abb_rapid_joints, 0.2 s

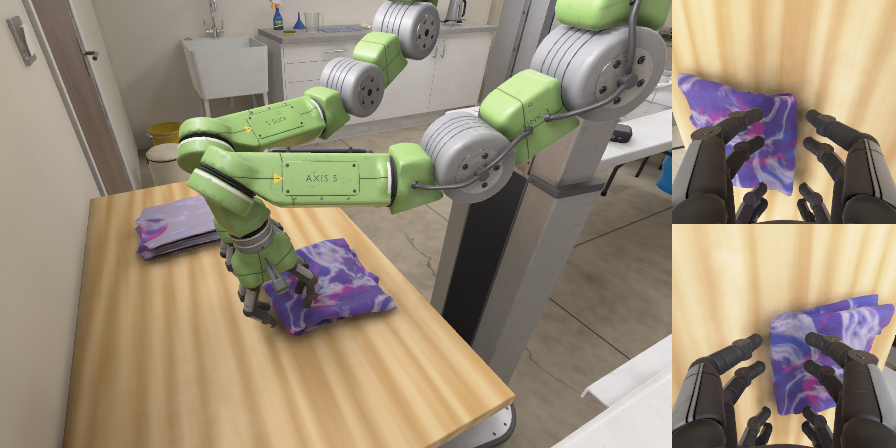R joints -24 5 43 42 138 129 -29, 449 -12 56, -24 -3 -97, -96 -13 24, 47, tips 18 -31 147, 18 32 146, -18 32 147, -18 -31 147. L joints -12 -9 49 53 54 -134 -110, 431 107 56, -23 -3 -97, 96 13 -24, 47, tips 18 32 147, 18 -31 147, -18 -31 147, -18 32 147. Torso joints 807. Base. Camera 496 544 518, -27 -78 -57, -95 32 1
T_ROB_R: MoveAbsJ [-24.4,5.0,42.7,41.9,137.5,129.2,-29.4], vmax, fine, tool0;
T_ROB_R: g_MoveTo 47.0;
T_ROB_R: Set_thumb [18.1,-31.4,146.7];
T_ROB_R: Set_index [18.4,31.7,146.5];
T_ROB_R: Set_middle [-18.4,31.7,146.5];
T_ROB_R: Set_ring [-18.4,-31.2,146.7];
T_ROB_L: MoveAbsJ [-11.7,-9.1,49.1,53.1,54.2,-134.4,-109.9], vmax, fine, tool0;
T_ROB_L: g_MoveTo 46.8;
T_ROB_L: Set_thumb [18.3,31.6,146.8];
T_ROB_L: Set_index [18.4,-31.2,146.9];
T_ROB_L: Set_middle [-18.4,-31.2,146.6];
T_ROB_L: Set_ring [-18.4,31.8,146.9];
Set_torso [807.1];
Set_base [0.0,0.0,0.0];

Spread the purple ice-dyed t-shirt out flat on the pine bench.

T_ROB_R: MoveAbsJ [-25.1,-1.1,47.9,46.6,135.4,131.5,-30.1], vmax, fine, tool0;
T_ROB_R: g_MoveTo 47.7;
T_ROB_R: Set_thumb [18.1,-31.6,146.7];
T_ROB_R: Set_index [18.4,32.2,146.5];
T_ROB_R: Set_middle [-18.4,32.5,146.5];
T_ROB_R: Set_ring [-18.4,-31.7,146.7];
T_ROB_L: MoveAbsJ [-12.5,-14.2,53.2,57.1,54.9,-136.0,-107.9], vmax, fine, tool0;
T_ROB_L: g_MoveTo 47.5;
T_ROB_L: Set_thumb [18.3,31.9,146.8];
T_ROB_L: Set_index [18.4,-31.7,146.8];
T_ROB_L: Set_middle [-18.4,-31.6,146.6];
T_ROB_L: Set_ring [-18.4,32.4,146.8];
